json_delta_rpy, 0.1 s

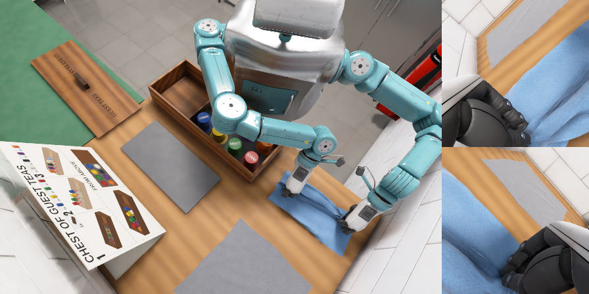R 479 149 19, -1 0 -100, 93 -36 -1, 0, tips 16 45 122, 22 54 124, 6 53 124. L 542 332 18, 0 -1 -100, -92 39 0, 0, tips 14 -38 124, 22 -50 125, 4 -48 124. Base. Camera 775 -49 844, -43 -8 -90, -25 97 3

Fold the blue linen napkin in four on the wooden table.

{"right": {"position": {"x": 0.6, "y": -0.1, "z": 0.0}, "grip": 0.08, "thumb": {"thumb_x": -0.5, "thumb_y": -7.0, "thumb_z": 2.0}, "index": {"index_x": -0.2, "index_y": 4.2, "index_z": 1.5}, "middle": {"middle_x": 0.0, "middle_y": 1.9, "middle_z": 0.5}}, "left": {"position": {"x": 1.5, "y": -0.8, "z": 0.2}, "grip": 0.06, "thumb": {"thumb_x": -0.5, "thumb_y": 5.1, "thumb_z": 1.8}, "index": {"index_x": 0.1, "index_y": -4.2, "index_z": 1.1}, "middle": {"middle_x": 0.1, "middle_y": -1.9, "middle_z": 0.9}}}
